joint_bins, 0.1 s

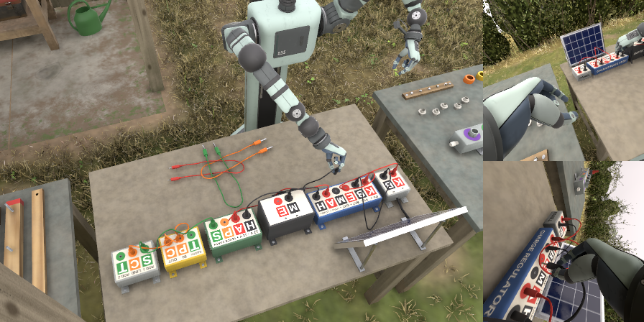R joints 118 8 31 83 -3 1 -89, 638 -10 132, 54 -7 -84, 22 97 6, 1, tips 11 30 105, 13 49 106, 6 38 53, -8 36 47. L joints 160 17 -73 126 -70 -22 -21, 347 375 254, 6 -54 -84, -99 -12 0, 14, tips 13 -21 104, 13 -58 105, 5 -37 62, -8 -34 56. Torso joints 713. Base. Camera 1259 -561 1238, -56 17 -81, 30 95 0

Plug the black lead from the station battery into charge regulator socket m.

121 126 124 121 120 134 118 0 128 126 129 128 129 129 128 128 128 128 128 128 128 128 128 128 128 128 128 45 128 128 128 128 128 128 128 128 128 128 128 128 128 128 128 128
